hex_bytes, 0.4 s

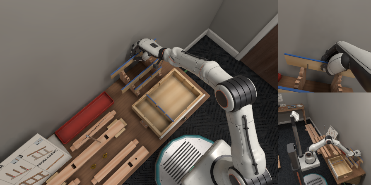R -17 1039 587, -53 85 0, -51 -32 80, 0, tips 21 55 176, 34 76 177, 9 78 177, -14 58 83, -30 58 75. Base. Camera 1257, 1 94 33, 100 -1 0

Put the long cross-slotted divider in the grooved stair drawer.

8B38146599F87E983CFFF8008008008008008008008008008008197ED7F68127EC800800800
